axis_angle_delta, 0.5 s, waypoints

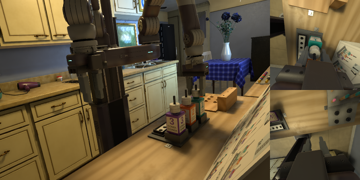R 285 -374 228, -1 1 -100, 1 -100 -1, 30. L 390 58 137, 1 1 -100, 100 1 1, 43. Base. Camera 715 -634 347, -69 69 -23, 72 68 -11

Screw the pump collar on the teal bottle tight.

right position: 0.0 0.0 0.0
left position: 0.0 0.0 0.1; rotation: -0.01 0.00 1.00 48.9; gripper: 3.2
base: 0.0 0.0 0.0
